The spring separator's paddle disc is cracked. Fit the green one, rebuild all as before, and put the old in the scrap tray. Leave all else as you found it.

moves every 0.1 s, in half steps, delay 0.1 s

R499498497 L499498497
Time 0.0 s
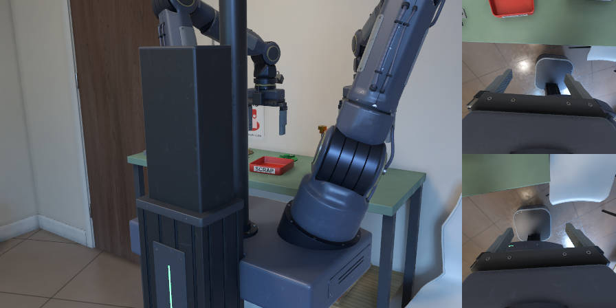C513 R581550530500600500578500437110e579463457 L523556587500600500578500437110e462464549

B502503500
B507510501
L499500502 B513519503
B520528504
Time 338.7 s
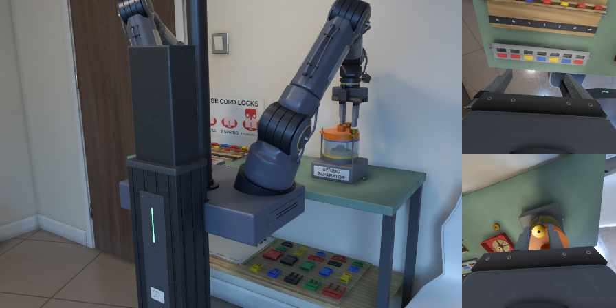C513 R596560627500600500576500434035e574474556 L445554679500600500581500441110e426463610

R499498497500390500500
R499500497500390500500
R501500498500392500500
R499498497500390500500e524516492
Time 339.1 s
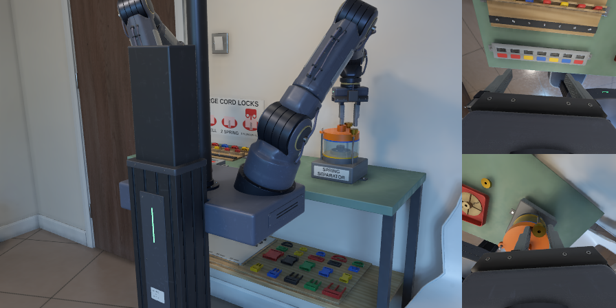C513 R596560627500600500598500522035e579476554 L445554679500600500581500441110e426463610

R499498497500390500500
R501500498500390500500
R498500499500390500500
R499498497500390500500
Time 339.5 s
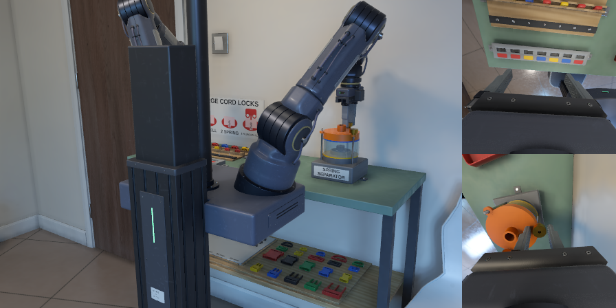C513 R596560627500600500558500581035e583479553 L445554679500600500581500441110e426463610

R499498497500388500500
R501498498500388500488
R501500498502390501500
R499500497502396501500
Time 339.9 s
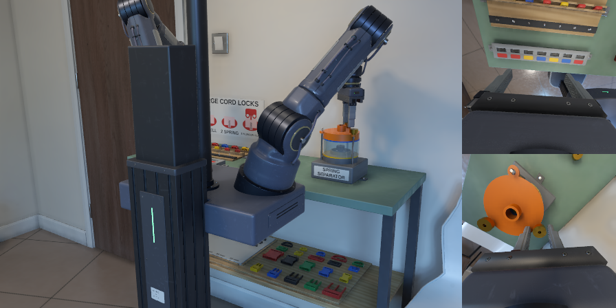C513 R596559627500600500478500598035e587482552 L445554679500600500581500441110e426463610

R499498497500434500500
hold
R499498497500496500500
R499498497500500500494
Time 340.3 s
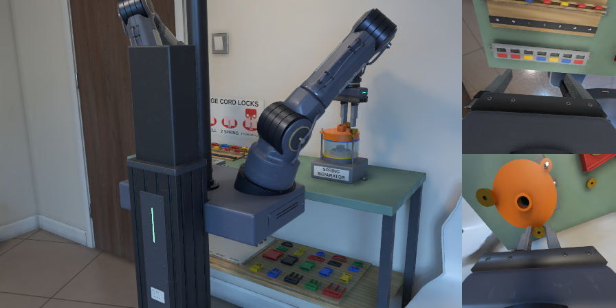C513 R596560627500600500442500581027e589484551 L445554679500600500581500441110e426463610

hold
hold
R499498497500546500500e497498501
R499498497500594500500
R499498497500608500500
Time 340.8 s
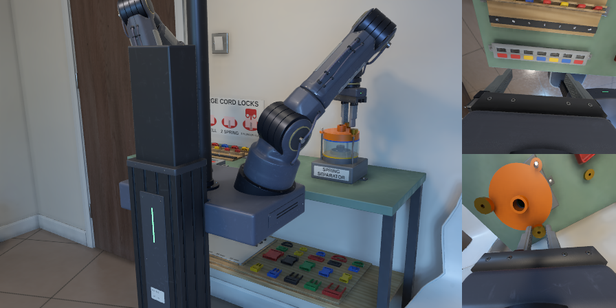C513 R596560627500600500473500596027e588483551 L445554679500600500581500441110e426463610

R500498496500610500500
R500498496500610500500
R500498496500610500500
R500498496498610499500
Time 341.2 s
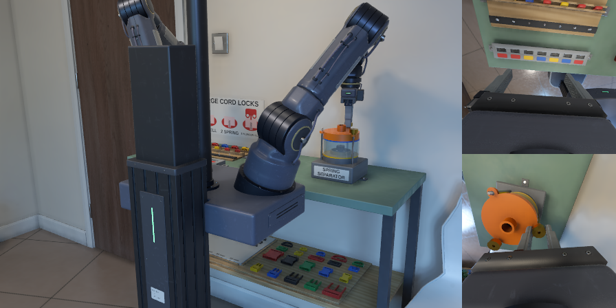C513 R596560627500600500544500590027e584480552 L445554679500600500581500441110e426463610

R500498496500610500500
R500498496500612500500
R500498496499610502500
R500498496499610502500e488494508
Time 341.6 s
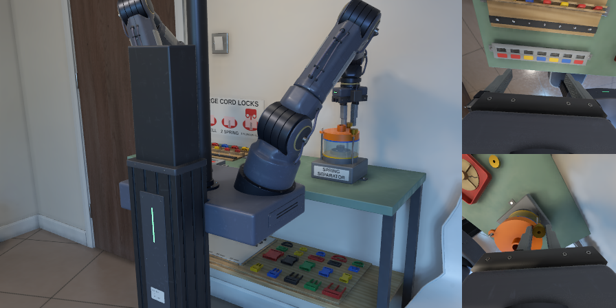C513 R596560627500600501596500527027e580477554 L445554679500600500581500441110e426463610

R500498496497612501500
R498498495500612500500
R498498495500610500500
R498498495499612502500
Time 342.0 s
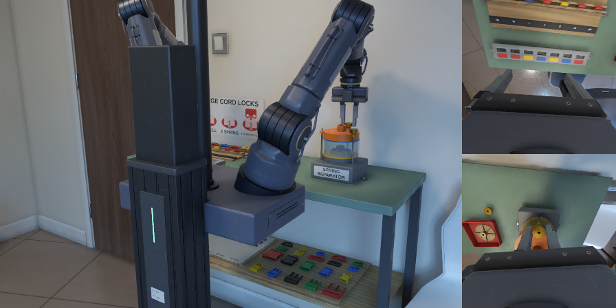C513 R596560627501600501585500447027e576475555 L445554679500600500581500441110e426463610

R498498495499612502500
R498498495499608502500
R497498497500612500500
R497498497500612500500
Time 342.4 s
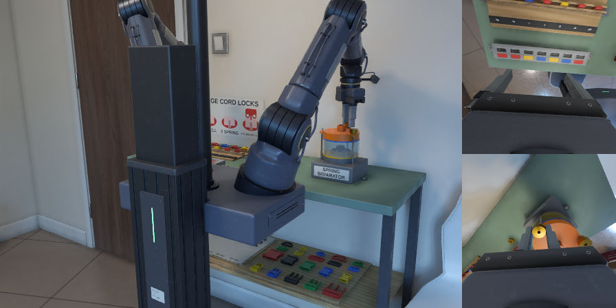C513 R596560627500600500517500401027e572473558 L445554679500600500581500441110e426463610

R497498497499608502500
R497498497499610502500
R499498497500612500500e485496511
R499498497500612500500
